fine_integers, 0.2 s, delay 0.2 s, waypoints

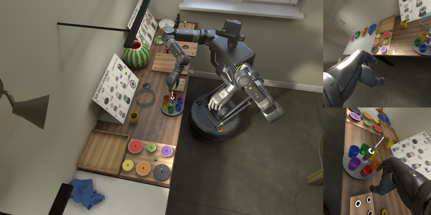R 491 -25 101, 1 2 -100, 95 30 2, 34, tips 15 12 124, 15 80 126, 6 43 69, -10 41 61, -22 40 55. L 435 351 319, 0 0 -100, -100 0 0, 33, tips 15 -13 125, 15 -80 126, 6 -43 74, -10 -41 66, -22 -39 59. Base. Camera 982 818 1314, -23 -50 -83, -89 46 -3
49146,-2464,10102,-18569,-25317,-390,3410,1504,1237,12434,1539,8035,12556,640,4257,6897,-1032,4067,6076,-2165,3979,5498,43469,35117,31895,-22168,22250,-52,3336,1467,-1337,12461,1511,-7996,12593,604,-4349,7430,-1001,-4067,6566,-2168,-3932,5922,0,0,0

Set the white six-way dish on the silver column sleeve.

44156,-13473,12867,-20843,-22646,-463,3447,1493,1306,12432,1541,8099,12555,640,4357,7397,-1040,4054,6382,-2109,3959,5810,43474,35096,31893,-22229,22220,-64,3357,1453,-1349,12462,1518,-7946,12588,606,-4350,7440,-1002,-4037,6509,-2144,-3936,5930,-7,-27,-5
